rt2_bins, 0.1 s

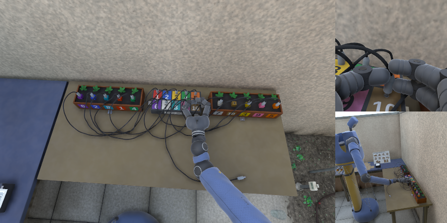R 865 -407 88, 99 0 -11, 1 -99 15, 0, tips 0 -13 158, 15 5 159, -15 13 161. Base. Camera 423 -278 927, 40 2 -91, 2 -100 -1

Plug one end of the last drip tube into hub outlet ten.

0 128 128 127 128 128 128 255 128 128 128 128 128 128 128 128 128 128 128 128
